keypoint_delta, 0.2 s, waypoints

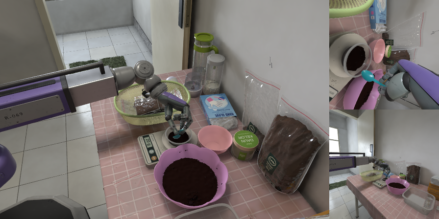R 46 585 562, 7 61 -79, 98 10 17, 4, tips 15 39 123, 22 57 122, 4 58 120, -9 31 78, -18 32 70. Camera 727, 0 66 75, 100 0 0

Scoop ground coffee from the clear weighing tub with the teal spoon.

R499507506503500502495499500t500511496i500496499m500496498r500500499l500500500
